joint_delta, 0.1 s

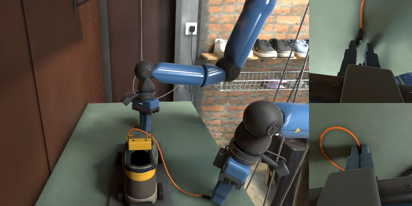R joints -5 15 83 0 -98 143, 528 -179 12, 0 0 -100, -66 75 0, 6. L joints 10 -15 115 12 -87 -41, 396 225 16, 26 -17 -95, -52 -85 0, 18. Torso joints 704. Base. Camera 622 698 431, -13 -93 -34, -99 14 0

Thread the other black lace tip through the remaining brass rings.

R496502513500485504494 L499503506502493514500 B500500500
